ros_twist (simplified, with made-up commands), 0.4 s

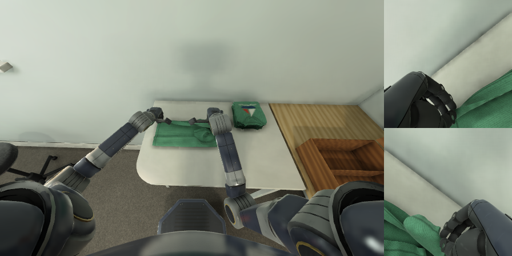R 538 -94 879, 21 -1 -98, 98 -5 21, 0, tips 16 44 122, 21 57 125, 4 54 123, -13 52 122, -28 54 110. L 578 183 840, 21 -1 -98, -98 5 -21, 0, tips 16 -43 122, 21 -57 125, 4 -56 124, -12 -53 122, -28 -54 109. Base. Head 0 54. Camera 106 1 1419, 59 0 -81, 0 -100 0

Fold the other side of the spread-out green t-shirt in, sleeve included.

right_twist: {linear: {x: -0.053, y: 0.000, z: -0.048}, angular: {x: 0.00, y: -0.07, z: 0.00}}
right_gripper: {position: 0.001}
right_thumb: {thumb_x: 0.000, thumb_y: 0.000, thumb_z: 0.000}
right_index: {index_x: 0.000, index_y: 0.000, index_z: 0.000}
right_middle: {middle_x: 0.000, middle_y: 0.000, middle_z: 0.000}
right_ring: {ring_x: 0.000, ring_y: 0.000, ring_z: 0.000}
right_little: {little_x: 0.000, little_y: 0.000, little_z: 0.000}
left_twist: {linear: {x: -0.022, y: -0.001, z: -0.015}, angular: {x: 0.00, y: -0.07, z: 0.00}}
left_gripper: {position: 0.000}
left_thumb: {thumb_x: 0.000, thumb_y: 0.000, thumb_z: 0.000}
left_index: {index_x: 0.000, index_y: 0.000, index_z: 0.000}
left_middle: {middle_x: 0.000, middle_y: 0.000, middle_z: 0.000}
left_ring: {ring_x: 0.000, ring_y: 0.000, ring_z: 0.000}
left_little: {little_x: 0.000, little_y: 0.000, little_z: 0.000}
cmd_vel: {linear: {x: 0.000, y: 0.000}, angular: {z: 0.000}}
head: {pan: 0.00, tilt: 0.00}
